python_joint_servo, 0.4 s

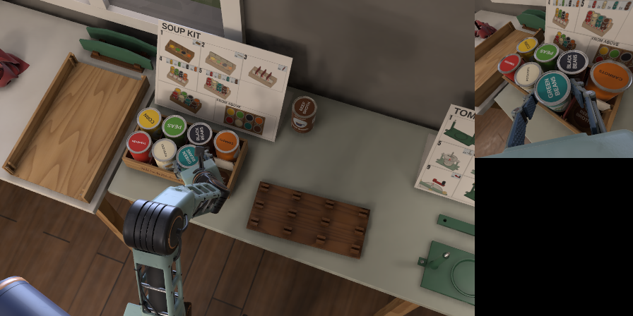R joints -13 24 -14 132 112 36 37, 535 133 116, 54 48 -69, 66 -76 -1, 74. Torso joints 321. Camera -12 -242 1575, 37 15 -92, 26 -96 -6
arm.servo_j([-0.226, 0.418, -0.251, 2.299, 1.953, 0.628, 0.642])
arm.gripper.move(0.074)
torso.move(0.321)

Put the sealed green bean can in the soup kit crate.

arm.servo_j([-0.229, 0.457, -0.253, 2.303, 2.011, 0.650, 0.582])
arm.gripper.move(0.064)
